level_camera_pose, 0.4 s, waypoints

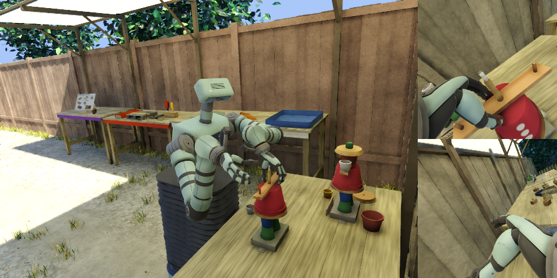R 103 317 728, 91 26 -32, -33 0 -94, 81, tips 13 -22 96, 18 100 98, 4 101 98. L 208 479 990, -13 97 -21, -83 1 56, 47, tips 13 -9 105, 18 -69 106, 3 -69 105. Base. Camera 728, -2 28 96, 100 8 0
R526579432591526468467500406081t500500500i500500500m500500500 L552620498487597479417501556047t500500500i500500500m500500500 B500500500

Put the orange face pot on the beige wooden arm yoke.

L552619498487597480417501556056t500506500i500493500m500494500
